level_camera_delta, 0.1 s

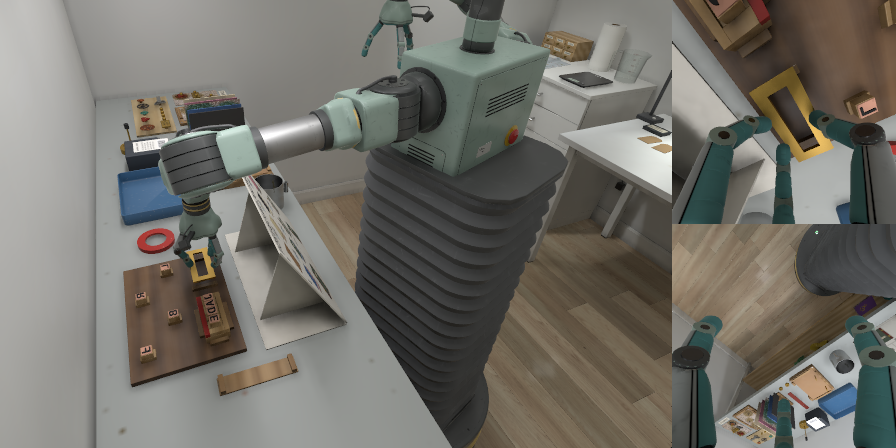R 179 377 1317, 0 100 0, -74 0 -67, 142, tips 0 -82 147, 71 41 147, -71 41 147. L -291 732 804, 0 100 0, -92 0 -39, 43, tips 0 40 147, 21 -13 148, -20 -13 148. Base. Camera 1591, 2 61 79, 100 -4 0

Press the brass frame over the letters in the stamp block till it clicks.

R501500500500500500500 L512467473500500500485t500480495i491513494m509516493 B500500500
